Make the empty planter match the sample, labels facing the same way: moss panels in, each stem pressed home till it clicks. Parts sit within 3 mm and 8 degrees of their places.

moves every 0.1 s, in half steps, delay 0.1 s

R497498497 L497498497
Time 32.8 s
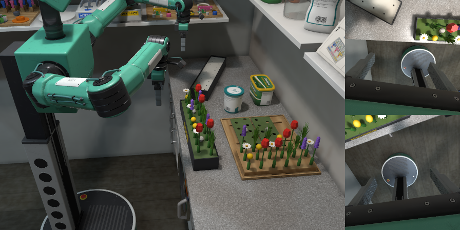C535 R486671533501600499496500400110e454618446 L513671658499600500496500400110e439615714

L494496490500502500500
R498498500 L491496477500504500500
L485496456500508500500
L478496434500512500500
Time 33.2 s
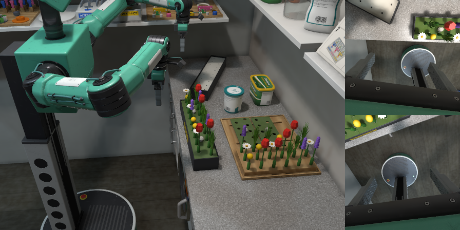C535 R486671533500600499496499400110e454618446 L512670654499600500494500400110e440615713

L471500416500516500500e531482470
L466506402500518500500e537478463
L462518402500520500500e542484458
L462530404500524500500e544492458
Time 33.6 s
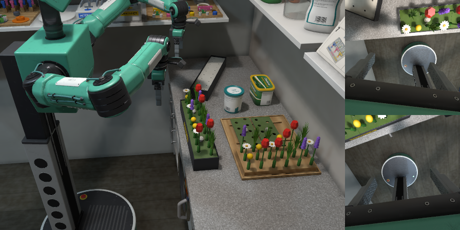C535 R486671533500600499496499400110e454617446 L506671635499600500481500402110e445611707

L462542412502520498500e547496455
L464554420505512495500e548498451
L466568433508502490500e549500445
L467578444513492487500e550498439
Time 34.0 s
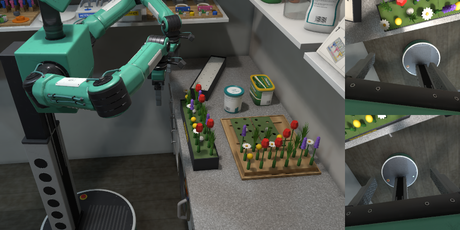C535 R486671533500600499496499400110e454618446 L499682617502600504469504405110e455609698

L469588456516486485500e553504434
L472592469516486485500e553514434
L476596480515488487500e551524435
L478600489515488487500e551536435
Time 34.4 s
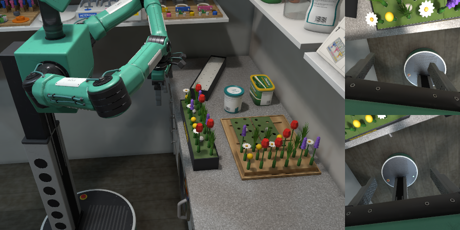C535 R486671533500600499496500400110e454617446 L492702608512598517479519404110e466610684

L477602495513488487500e549544437
L478600499513488487500e545548436
L479600502513488488500e542568442
L480600500513490488500e538598459
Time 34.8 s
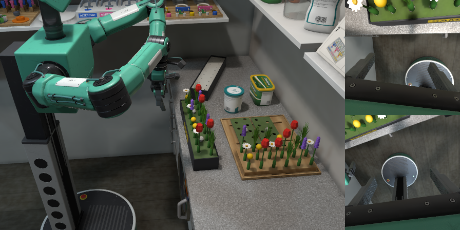C535 R486671533500600499496499400110e454618446 L488725607519594529491531405110e477619669

L479602502513490488500e532610466
L478600505513488487500e522618466
Re502502502 L476600507513488487500e513616470
L476600509513490488500e501622476
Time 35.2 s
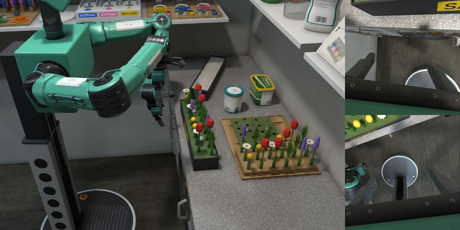C535 R486671533500600500496500400110e454617446 L483748608524588541502542409110e484642660

L475598513513490487500e496610472
L474598517513488487500
L473598519513488487500e487592464
L471596522513488487500e473608484
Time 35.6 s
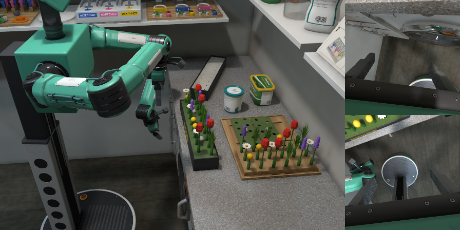C535 R486671533500600500496500400110e454617446 L478771610528581552515550415110e483666653

L469596528513488488500e468602489
L468596532513490488500e468590477
L468594532513490487500
L468590534513488487500
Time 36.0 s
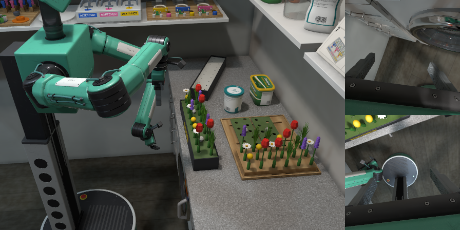C535 R486671533500600500496500400110e454617446 L472790616530573562525556421110e477688648

L467592538515488487500
L466590542513488488500
L464588543513488488500
L463586545513490488500e432580491
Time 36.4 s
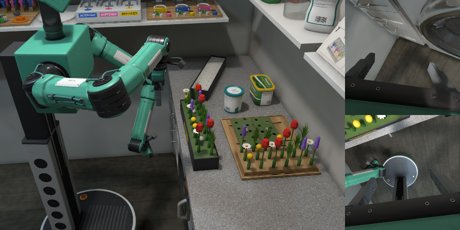C535 R486671533500600500496500400110e454617446 L465813625530561573540562432110e468705642

L463584549513490488500e420582499
L461584555513488487500
L465576550511490488500
L471560541508492492500
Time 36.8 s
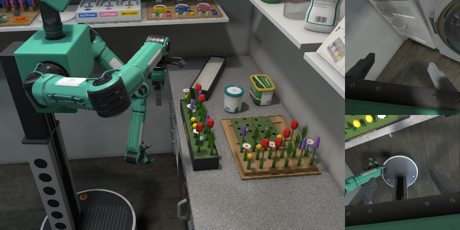C535 R486671533500600500496500400110e454617446 L457830635528551581550565442110e451723639

L479544532506494493500
L485526521503498495500
L491512512
L495504505500500500500
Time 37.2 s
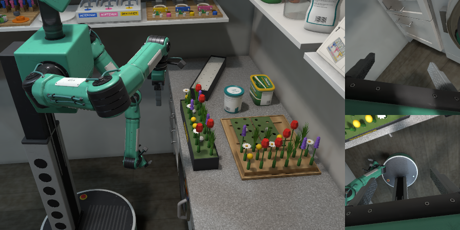C535 R486671533500600500496500400110e454617446 L452840643528544585556565448110e440731635

L500500500
hold
hold
R495498503
R492500508505504503500
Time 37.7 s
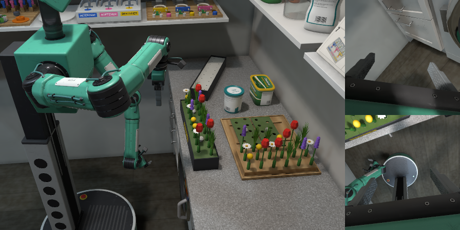C535 R486671533500600500496500400110e454617446 L452841643527544585556565448110e439731634

R486500517513512507500
R478498526520518511500
R471494539527526516500e493512486
R467488548534534522500e487508483
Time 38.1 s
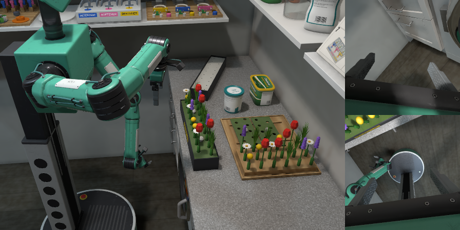C535 R483671536496600509487508401110e454620445 L452841643527544585556565448110e439731634

R461478555541542529500e484516478
R460464563545550538500e485524476
R463448566549556548500e483530474
R471432567553564559500e480534471
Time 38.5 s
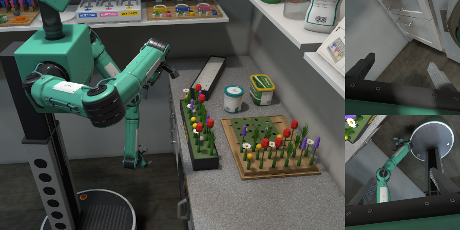C535 R476667548483590541454529416110e450622440 L452841643527544585556565448110e439731634

R484414562552570569500e474530468
R501398549554572579500e470530467
R521386535556572590500e469538465
R542382515556572600500e467538466
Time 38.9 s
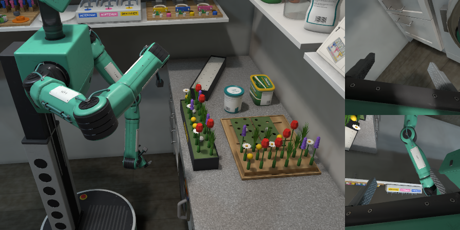C535 R473649561478554581408517464110e445628433 L452841643527544585556565448110e440731634

R565386494558570609500e463534465
R585398467559568615500
R598420444560564620500
R605444421564560620500
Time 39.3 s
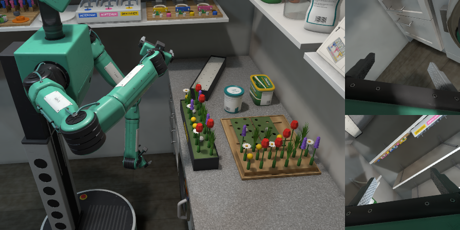C535 R486625560505505600417445507110e436634426 L452841643527544585556565448110e439731634

R607472405564556618500
R601500393565554617500
R586528388565552613500
R568552388563550606500
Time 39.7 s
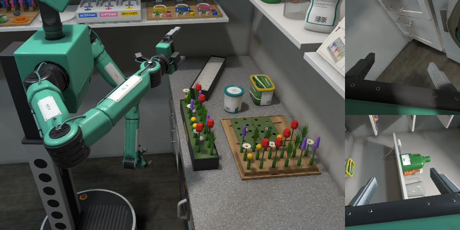C535 R510618539553486583495401487110e426639420 L452841642527544585556565448110e439731634

R550568392561548597500
R530578402556546588500
R513582413550542581500
R498578426544538571500
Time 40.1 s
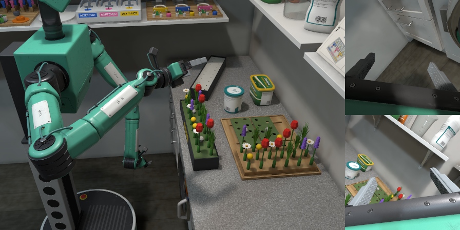C535 R521632515583506555546437437110e417645415 L452841643527544585556565448110e439731634

R485572437538536562500
R481564449530532552500
R480552463524526542500
R479540475517518532500
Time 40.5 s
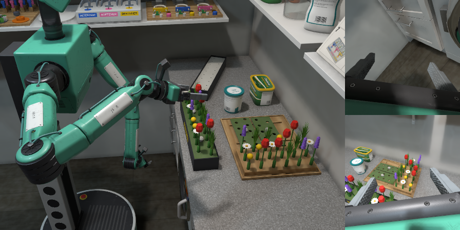C535 R520649500586534538545484412110e410646413 L452841643527544585556565448110e439731634

R485524484510512521500
R492510492504508511500
R496502501
R497498503500500500500
